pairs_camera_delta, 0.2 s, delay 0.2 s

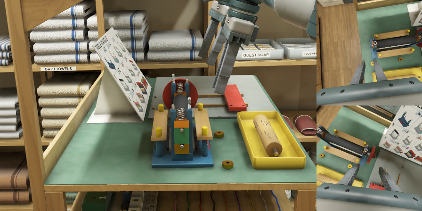R 151 -149 1358, -33 90 30, -20 -37 91, 74. L 145 -46 1043, -25 92 31, 4 -31 95, 31. Base. Camera 504, -4 -95 -31

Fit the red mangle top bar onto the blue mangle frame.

R: position x=+51 y=+11 z=+102 rotation rx=+7.9 ry=-26.3 rz=-18.2 grip=-1 | L: position x=+45 y=+50 z=-53 rotation rx=-0.6 ry=+4.8 rz=-15.0 grip=-1 | base forward=+0 left=+0 turn_left=+0.0
